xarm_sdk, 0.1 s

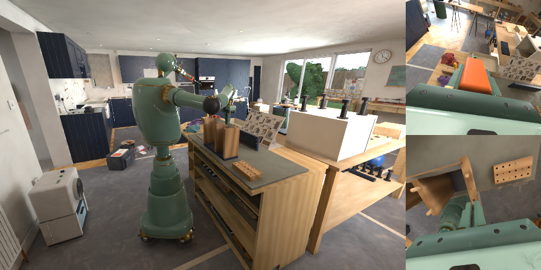R 376 -350 1141, 1 -1 -100, -2 -100 1, 6. L 442 494 1439, 88 2 -48, 1 -100 -2, 42. Base. Camera -253 -1272 1431, 41 85 -32, 90 -44 -1
right.set_servo_cartesian([376.4, -349.9, 1141.4, 179.5, -0.3, -0.9])
right.set_gripper_position(48)
left.set_servo_cartesian([442.5, 494.2, 1438.8, -177.6, -61.2, -1.7])
left.set_gripper_position(323)
base.move(0.0, 0.0, 0.0)

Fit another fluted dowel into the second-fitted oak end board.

right.set_servo_cartesian([375.5, -350.4, 1138.0, 179.6, -0.4, -0.9])
right.set_gripper_position(0)
left.set_servo_cartesian([442.1, 493.8, 1439.7, -177.6, -61.3, -1.7])
left.set_gripper_position(246)
base.move(-0.1, 0.1, 0.0)
